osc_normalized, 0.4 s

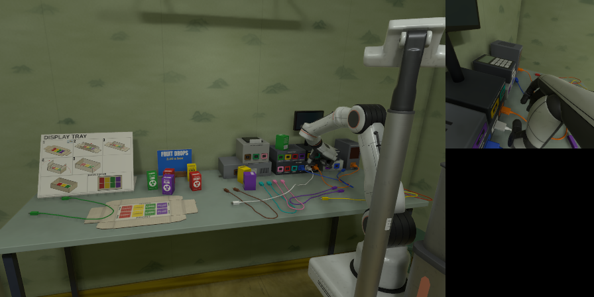R 738 -172 884, 41 -4 -91, -9 -100 0, 27, tips 23 32 154, 23 101 156, 9 61 106, -14 57 94, -30 55 85. Base. Camera -563 670 1391, 94 -21 -27, -21 -98 1

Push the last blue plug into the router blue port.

[0.044, -0.521, -0.011, -0.002, -0.006, -0.103, 0.59, 0.000, 0.000, 0.000, 0.000, 0.000, 0.000, 0.000, 0.000, 0.000, 0.000, 0.000, 0.000, 0.000, 0.000, 0.000, 0.000, 0.000, 0.000]
